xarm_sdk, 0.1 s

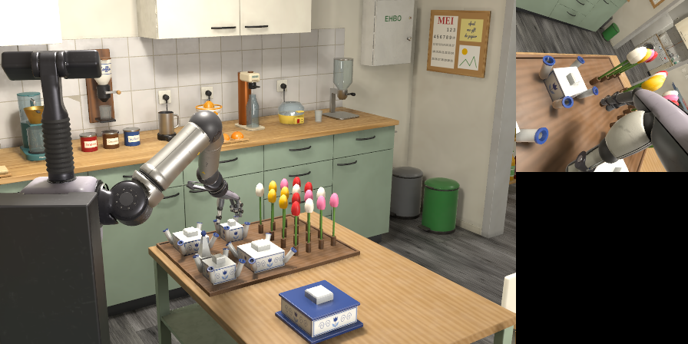R 502 -390 128, -3 -3 -100, 76 -65 0, 81, tips 13 -11 103, 20 89 104, 5 90 105, -9 34 55. Base. Camera -1342 -463 833, 96 -1 -28, -2 -100 -1
arm.set_servo_cartesian([502.3, -389.6, 128.4, -179.8, 2.6, 49.4])
arm.set_gripper_position(850)
arm.move_thumb(12.6, -10.6, 103.2)
arm.move_index(19.7, 88.9, 104.3)
arm.move_middle(5.4, 89.6, 105.3)
arm.move_ring(-8.6, 34.1, 55.4)
base.move(0.0, 0.0, 0.0)

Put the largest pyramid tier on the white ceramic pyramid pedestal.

arm.set_servo_cartesian([458.1, -440.7, 113.4, -180.0, 1.6, 39.9])
arm.move_thumb(12.5, -10.3, 103.3)
arm.move_index(19.8, 89.0, 104.3)
arm.move_middle(5.5, 89.6, 105.3)
arm.move_ring(-8.6, 34.1, 55.3)
